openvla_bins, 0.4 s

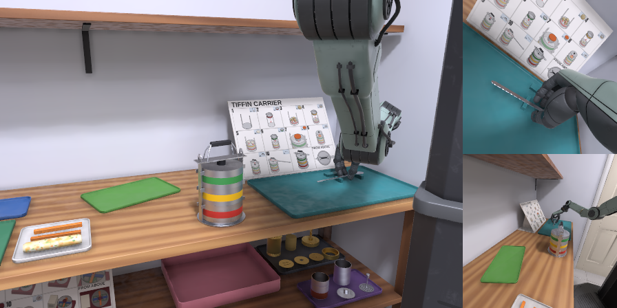R 406 68 1297, -1 95 30, -38 -28 88, 20, tips 20 36 149, 31 75 150, 8 76 150, -13 49 79. Base. Camera 433, 1 -97 -26

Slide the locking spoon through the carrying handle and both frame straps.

144 127 134 133 134 116 45 128 128 128 128 128 128 128 128 128 128 128 128 128 128 128
